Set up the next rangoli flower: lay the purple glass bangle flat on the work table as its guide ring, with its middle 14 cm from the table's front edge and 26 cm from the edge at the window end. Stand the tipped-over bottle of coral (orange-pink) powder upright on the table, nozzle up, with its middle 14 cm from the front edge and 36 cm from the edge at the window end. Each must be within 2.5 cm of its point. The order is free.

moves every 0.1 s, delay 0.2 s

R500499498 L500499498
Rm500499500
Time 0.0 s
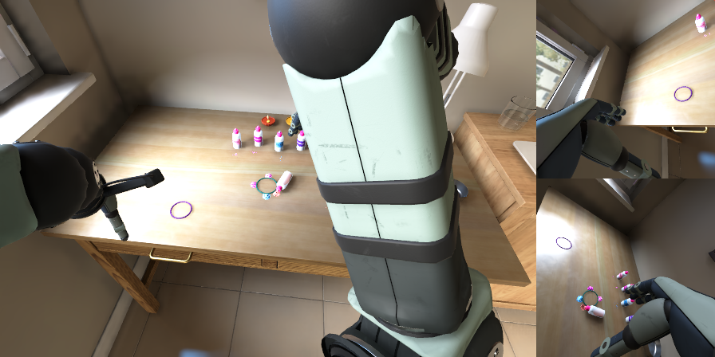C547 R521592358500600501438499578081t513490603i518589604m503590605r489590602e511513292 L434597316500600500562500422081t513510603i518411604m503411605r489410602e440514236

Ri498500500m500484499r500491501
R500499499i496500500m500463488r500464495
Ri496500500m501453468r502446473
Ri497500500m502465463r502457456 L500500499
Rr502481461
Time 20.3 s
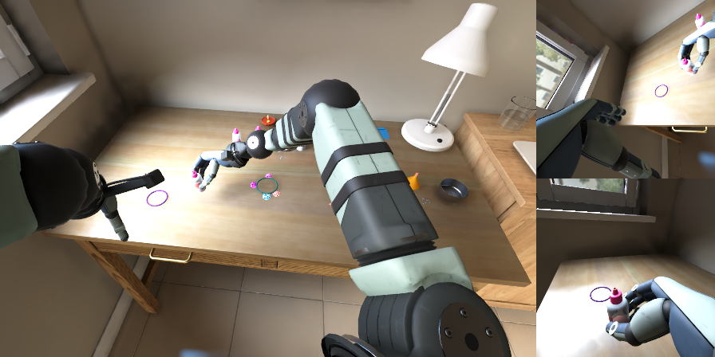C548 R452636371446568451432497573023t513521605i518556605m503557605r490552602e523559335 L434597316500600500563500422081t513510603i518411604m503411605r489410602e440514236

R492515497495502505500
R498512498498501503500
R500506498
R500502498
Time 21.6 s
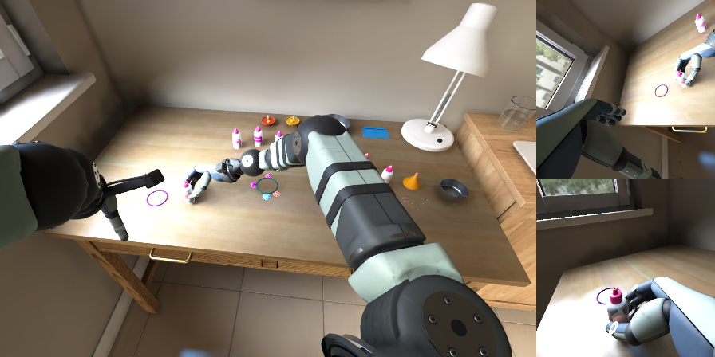C548 R445645369437556446434499575023t513521605i518556605m503557605r490552602e522575337 L434597316500600500563499422081t513510603i518411604m503411605r489410602e440514236

R500503499
R500503499
R500503498
R501504498
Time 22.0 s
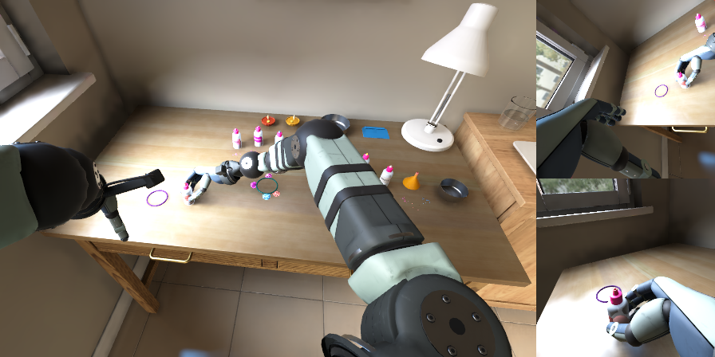C548 R444647369437556446434499575023t512521605i518556605m504557606r490552602e522577337 L434597316500600500563499422081t513510603i518411604m503411605r489410602e440514236

R501498499
hold
hold
R500499498
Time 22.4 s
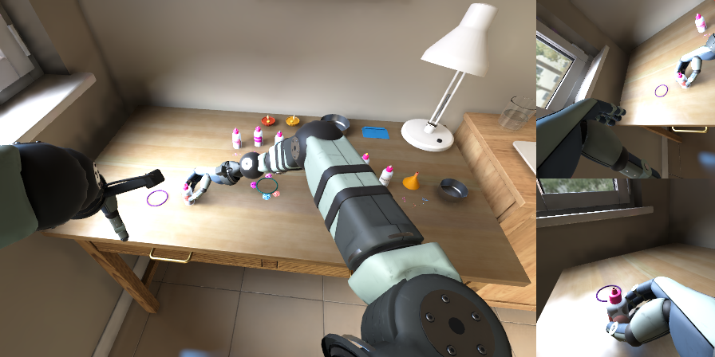C548 R445647369437556446434499575023t512521604i518556605m504557606r490552602e522578337 L434597316500600500563500422081t513510603i518411604m503411605r489410602e440514236

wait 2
Rt500506498i500497499m500498499r500499500
R500499499500499500500t501500500i500499500m500499500r500499500
Rt500499500i500501500m500501500r500501500
R500499498i500501500
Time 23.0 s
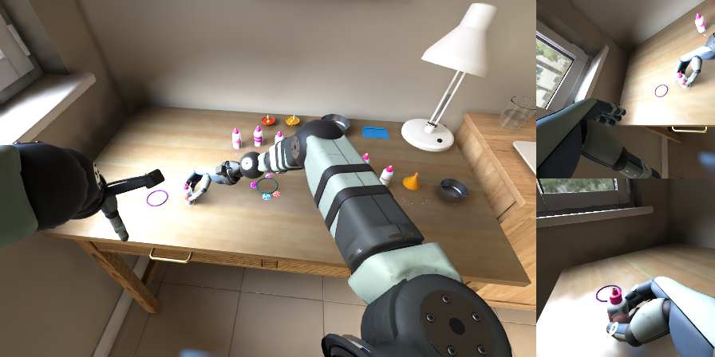C548 R445647369437556446434499575023t512521604i518556605m504557606r490552602e522577337 L434597316500600500563499422081t513510603i518411604m503411605r489410602e440514236

Rt499500500i500501500m500502500r500502500
Rt500499500i500501500r500502500
Rt500495500i500505500m500505500r500506500
R501499499t500492500i500508500m500507500r500509500
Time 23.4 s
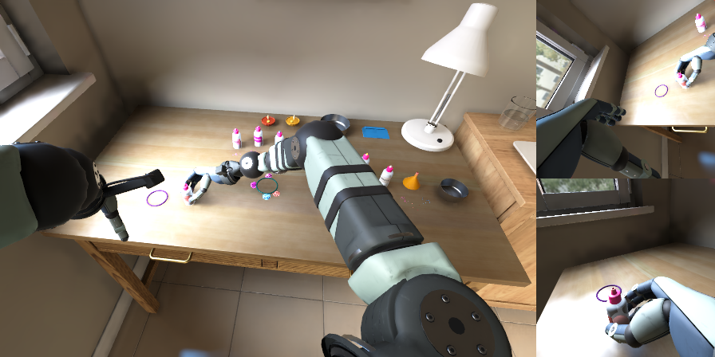C548 R445647369438556445434499575026t513519604i518558605m504559606r490553602e522578337 L434597316500600500563499422081t513510603i518411604m503411605r489410602e440514236

R503498501t500490500i500511500m500510500r500514500
R506496504t500492500i500509500m499508500
R511493507m499505499r500509500
R515489510
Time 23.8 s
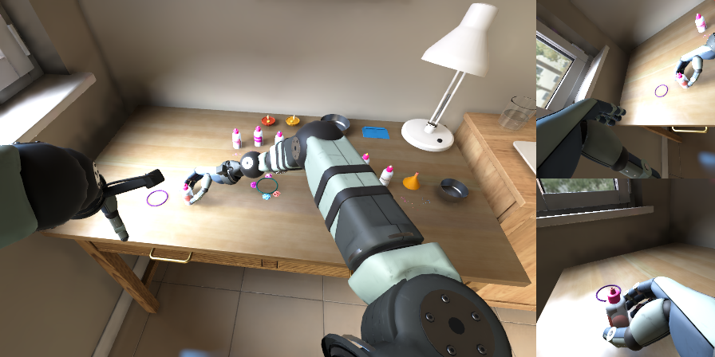C548 R445647369438556446434499575041t512512605i518566605m504566606r490563602e522578337 L434597316500600500563499422081t513510603i518411604m503411605r489410602e440514236

R520480510
R523472508
R520466503
R515465498
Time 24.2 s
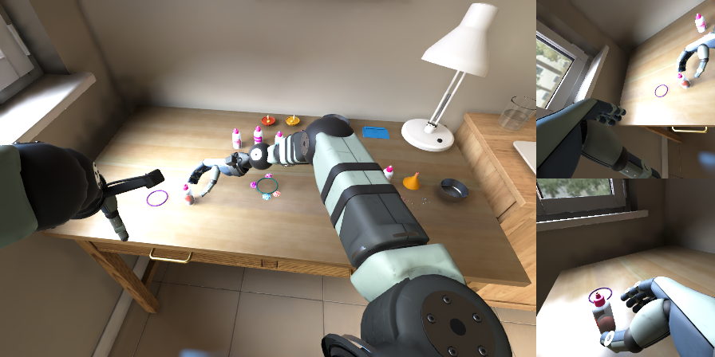C548 R452642374437556446434499575050t512508605i518571605m503571605r489571602e527575338 L434597316500600500563499422081t513510603i518411604m503411605r489410602e440514236

R511470496
R508479496
R504489498
hold
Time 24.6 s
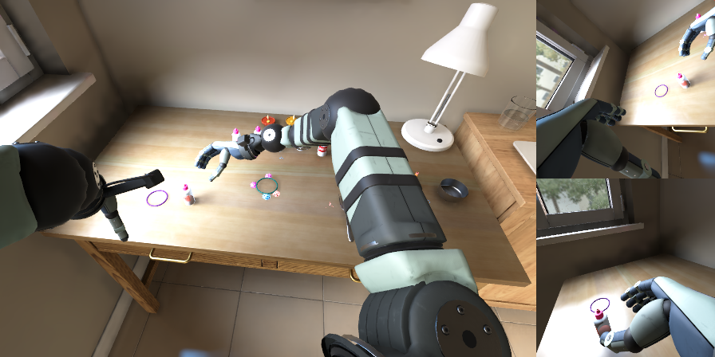C548 R459628375437556446434499575051t512508605i518571605m503571605r489571602e532562338 L434597316500600500563499422081t513510603i518411604m503411605r489410602e440514236

hold
R500499498
hold
hold
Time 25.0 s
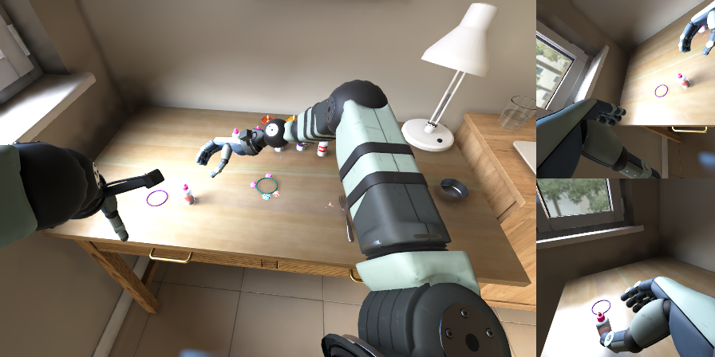C548 R460625375438556446434499575051t512508605i518571605m503571605r489571602e533560337 L434597316500600500563499422081t513510603i518411604m503411605r489410602e440514236

hold
hold
hold
hold
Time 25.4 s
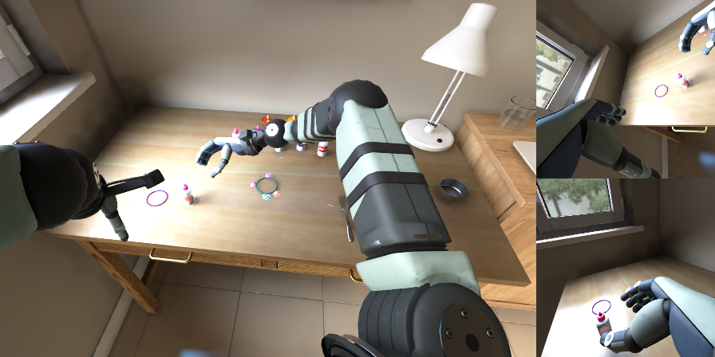C548 R460625374438556446434499575051t512508605i518571605m503571605r489571602e533560337 L434597316500600500563499422081t513510603i518411604m503411605r489410602e440514236

hold
hold
hold
hold
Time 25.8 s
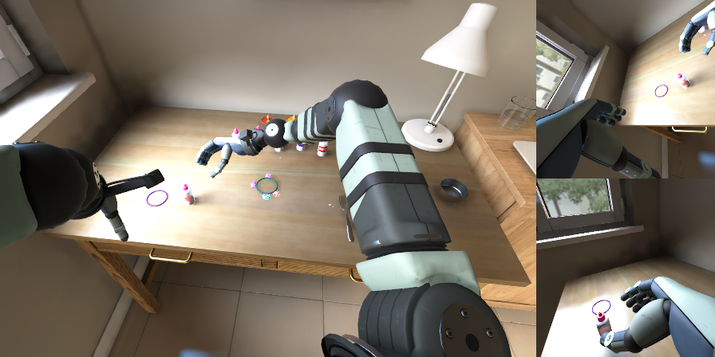C548 R460625374438556446434499575051t512508605i518571605m503571605r489571602e533560337 L434597316500600500563499422081t513510603i518411604m503411605r489410602e440514236

done
